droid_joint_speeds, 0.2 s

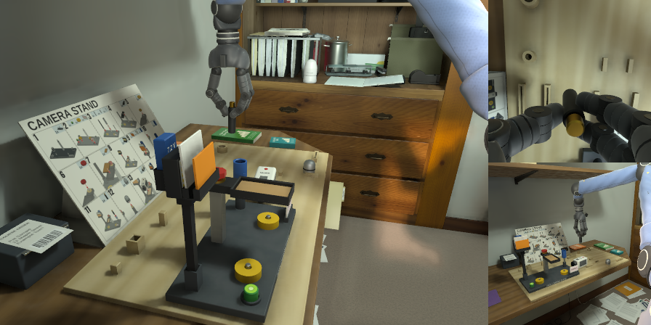R joints 13 136 -30 99 -72 43 -43, 401 -837 210, -2 2 -100, -65 76 3, 7, tips 0 -16 176, 15 16 178, -15 12 177. Torso joints 413. Base. Camera 913 -4 461, -51 -77 -39, -83 56 0

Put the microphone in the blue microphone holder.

[-0.07, 0.06, 0.38, 0.25, -0.05, 0.06, 0.35, 1.00, 0.000, 0.000, 0.000, 0.000, 0.000, 0.000, 0.000, 0.000, 0.000, 0.000, 0.000, 0.000, 0.00]
